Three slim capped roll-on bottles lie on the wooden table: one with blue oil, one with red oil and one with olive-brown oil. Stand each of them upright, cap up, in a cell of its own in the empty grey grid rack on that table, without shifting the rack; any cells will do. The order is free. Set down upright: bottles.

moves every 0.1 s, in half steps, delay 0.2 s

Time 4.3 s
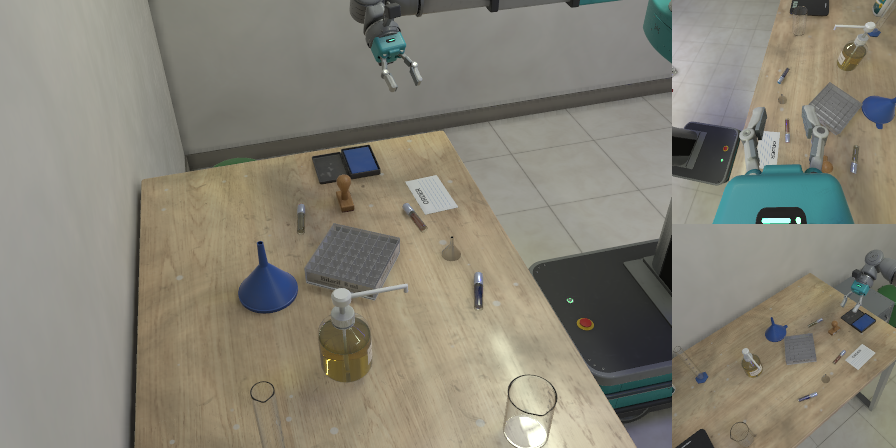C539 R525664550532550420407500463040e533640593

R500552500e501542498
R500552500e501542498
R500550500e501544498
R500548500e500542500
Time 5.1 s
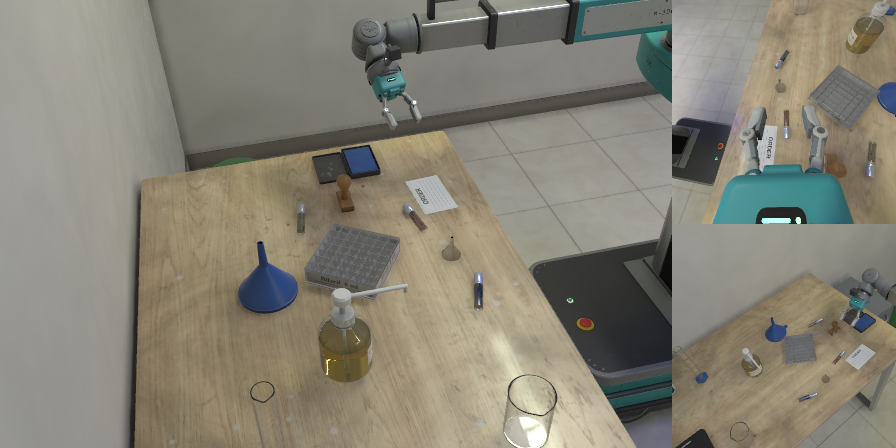C539 R525685550532552421407500463040e534660593

R500550500e501542498
R500550500e501544498
R500550500e501544498
R500548500e503542499
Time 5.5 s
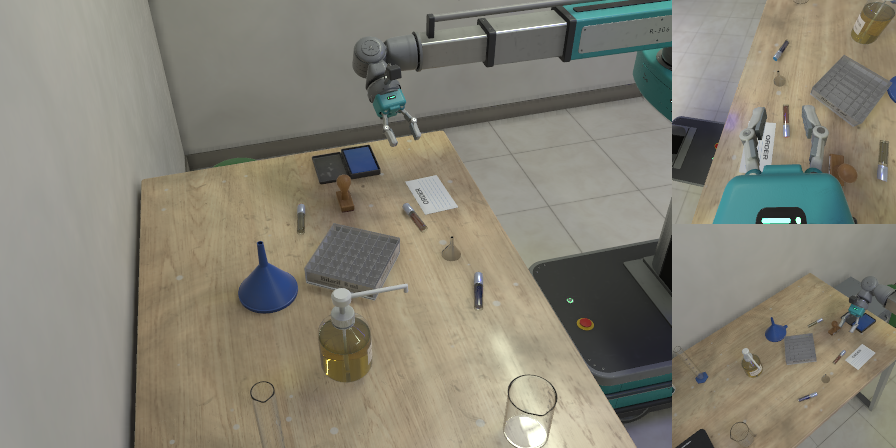C539 R525695550532552421407500463040e533670593

R502552501e503544499
R502550501e503544499
R500550500e501544498
R500548500e500542500
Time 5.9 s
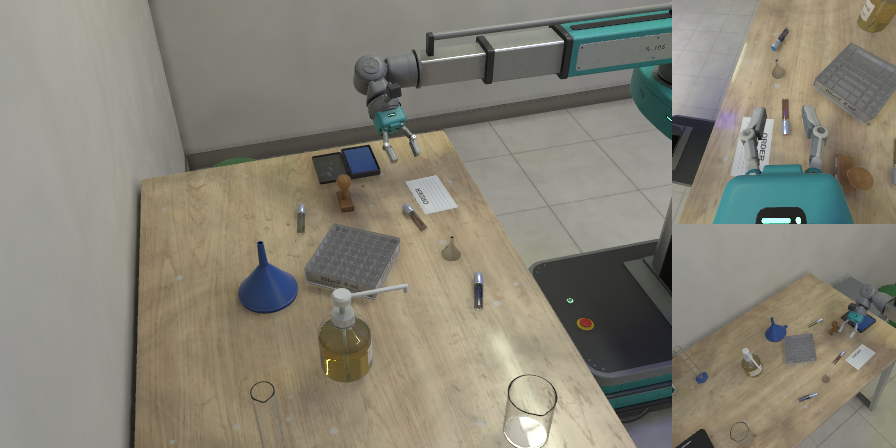C539 R525705550532552421407500463040e534680593

R500550500e501544498
R500550500e501542498
R500550500e501544498
R500550500e501542498
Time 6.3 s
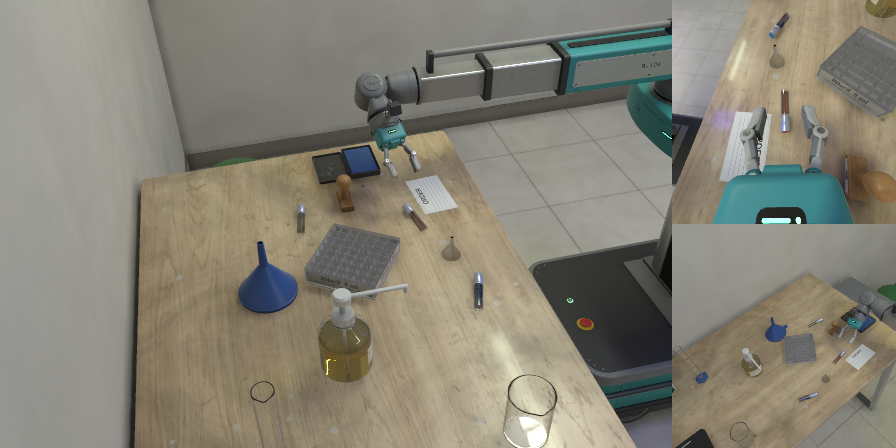C539 R525714550532552421407500463040e534690593

R500548500e500542500
R500544500e500544500
R500536500e501542503
R500526500e501530503
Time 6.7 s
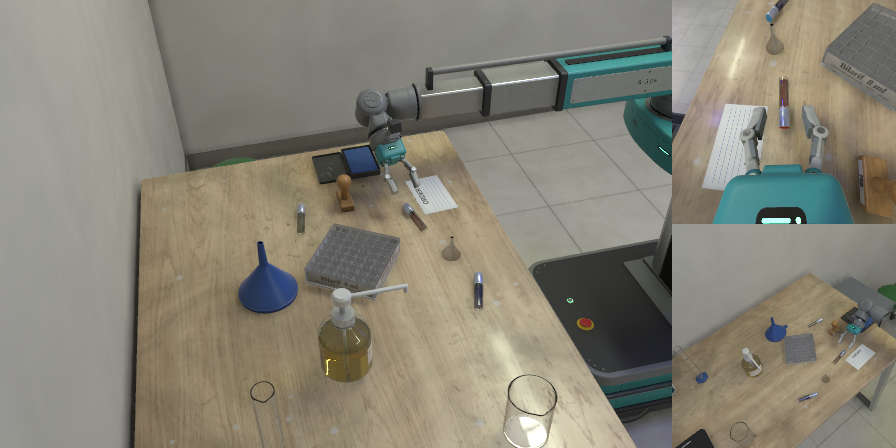C539 R525725550532552421407500463040e534700593

R500516500e502516501
hold
hold
hold
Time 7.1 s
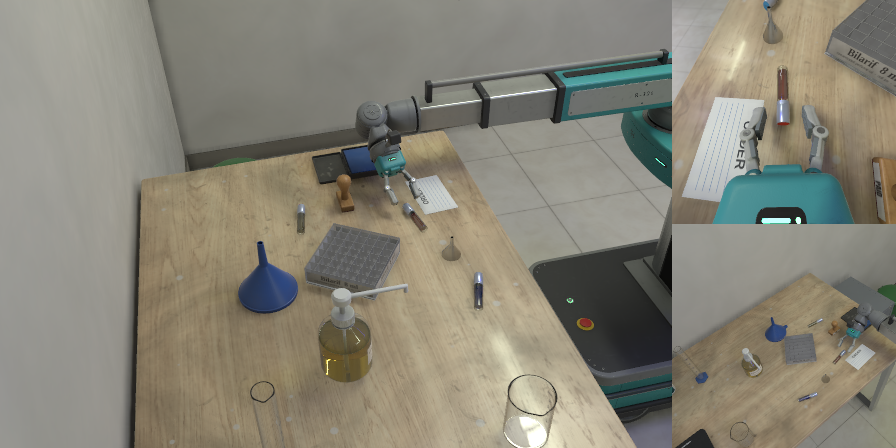C539 R525731550532550420407500463040e533707593

hold
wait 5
R503506495503500502500
R507512490508502503500
R509516487511502505500
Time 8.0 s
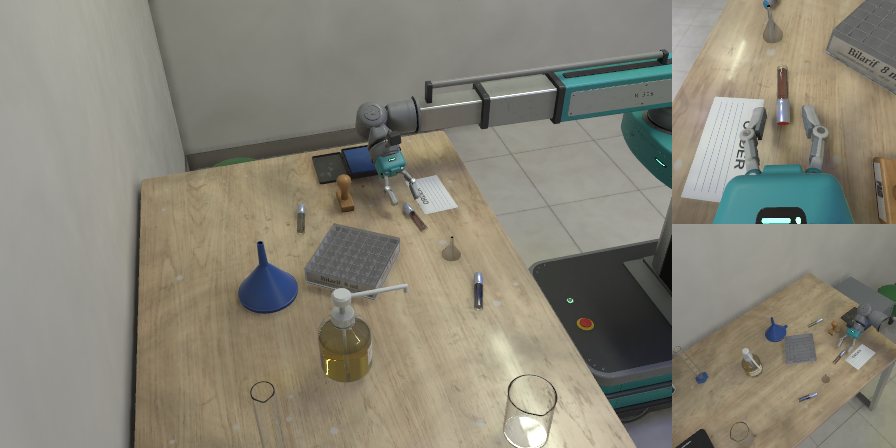C539 R525732550532551420407500463040e533707593

R509518487511500505488
R507516490509500504500
R504512493508502503500
R503506495
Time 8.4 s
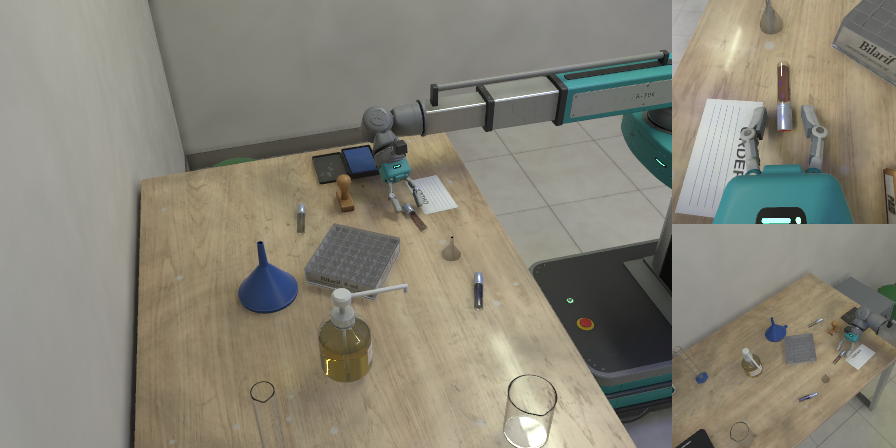C539 R527735547530558424407500463036e536707590

hold
hold
R500498500500500500472
hold
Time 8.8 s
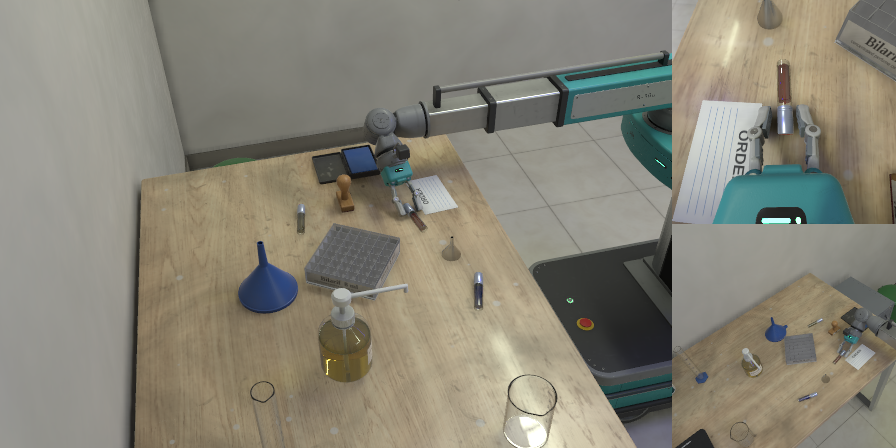C539 R527736546528560425407500464028e537707588

hold
hold
hold
hold
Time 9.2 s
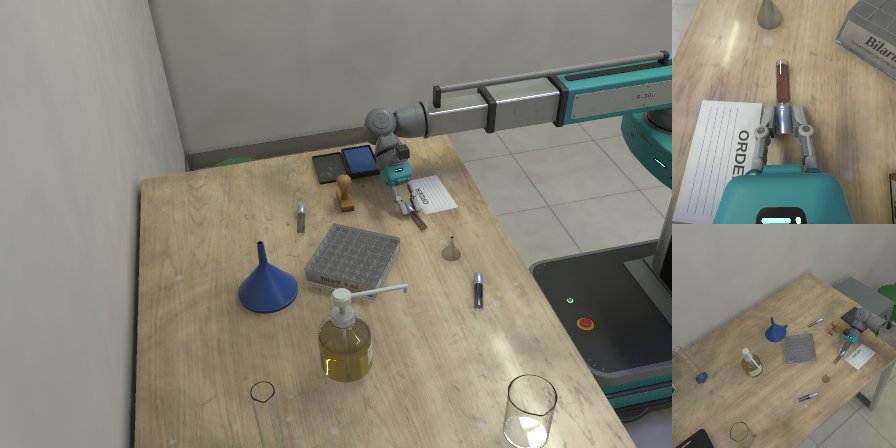C539 R527736546528560425407500464016e537707588

hold
hold
R500496500
R500486500e498486499
R500472500e498472499
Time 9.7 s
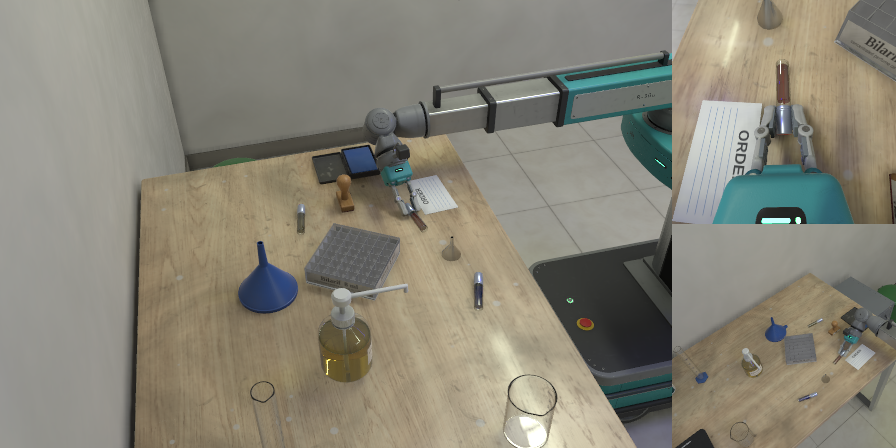C539 R527736546528560425407500464016e537707588

R500460500e498462499
R500450500e499458502
R500444500e498456503
R500446500e498456503
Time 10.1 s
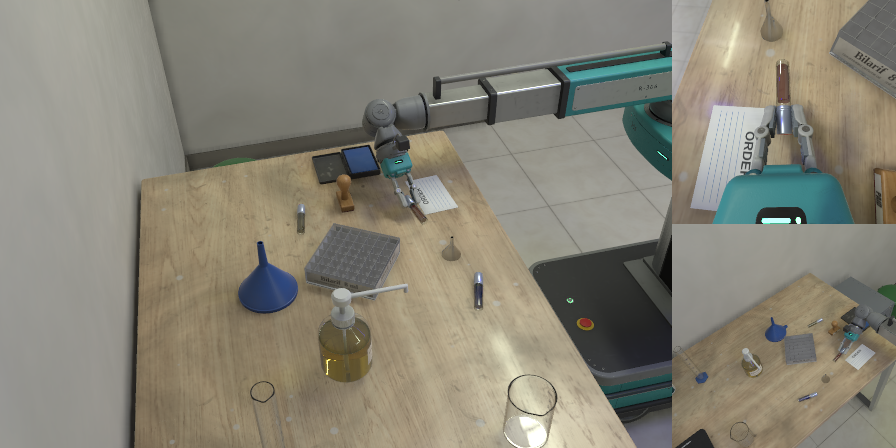C539 R527730546528560425407500464016e537702588

R500448500e499458502
R500448500e499458502
R500450500e500458500
R500450500e500458500
